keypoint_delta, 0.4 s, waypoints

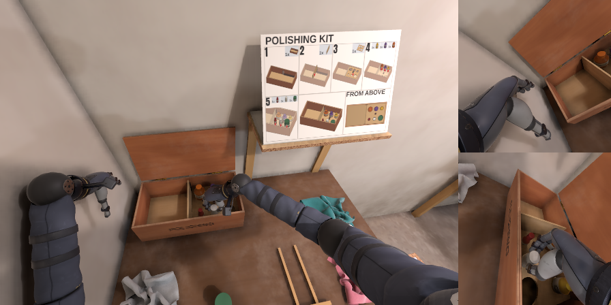R -65 720 405, -2 100 -1, -95 -1 32, 23, tips 15 26 124, 24 64 125, 6 65 125, -10 43 56, -22 42 51. L -381 531 339, 0 100 0, 17 0 -99, 96, tips 15 12 123, 21 -106 124, 4 -106 125, -13 -107 122, -28 -104 102. Base. Head -10 44. Camera 809, 0 70 72, 100 0 0

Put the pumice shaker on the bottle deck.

R500501500509500497491500503t500495500i500505500m500505500r500500500l500500500 L500500500 B500500500
